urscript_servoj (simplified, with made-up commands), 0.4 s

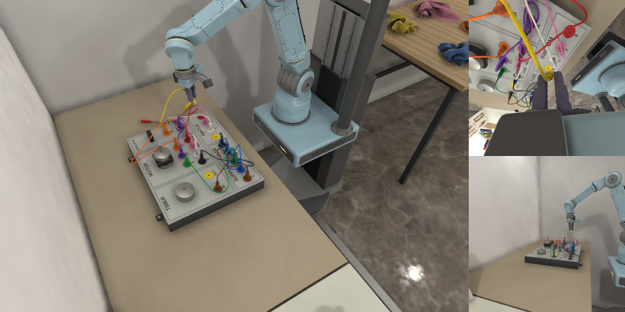R joints -14 15 -25 109 -9 72 18, 477 -39 191, -4 6 -100, -81 -59 0, 11. Torso joints 428. Base. Camera 797 848 918, -32 -59 -74, -87 49 -2
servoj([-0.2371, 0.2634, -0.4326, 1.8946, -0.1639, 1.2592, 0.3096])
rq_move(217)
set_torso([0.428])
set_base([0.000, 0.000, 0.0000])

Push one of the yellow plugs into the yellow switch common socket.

servoj([-0.5424, 0.1564, -0.4283, 2.1386, -0.4231, 0.8633, 0.8992])
rq_move(255)
set_base([0.000, 0.000, 0.0001])
